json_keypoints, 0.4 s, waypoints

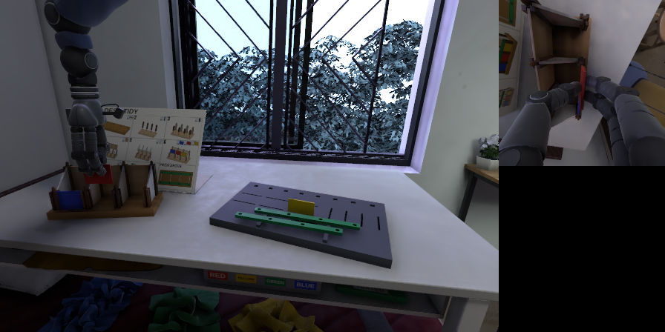R 624 -12 143, -3 -2 -100, -90 -44 4, 0, tips 0 -11 177, 15 12 178, -15 11 178. Base. Camera 147 -626 367, 89 34 -31, 36 -93 1
{"arm": {"points": [627.6, -9.6, 263.0, 632.6, -7.6, 142.7, 614.7, -16.5, 143.5], "thumb": [0.0, -11.0, 176.9], "index": [15.2, 11.7, 177.8], "middle": [-15.2, 11.0, 178.4]}, "base": [0.0, 0.0, 0.000]}

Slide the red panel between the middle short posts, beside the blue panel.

{"arm": {"points": [630.9, -7.5, 257.9, 633.4, -6.1, 137.5, 615.8, -15.5, 138.7], "thumb": [0.0, -5.4, 175.0], "index": [15.2, 8.2, 176.4], "middle": [-15.2, 6.0, 176.4]}}
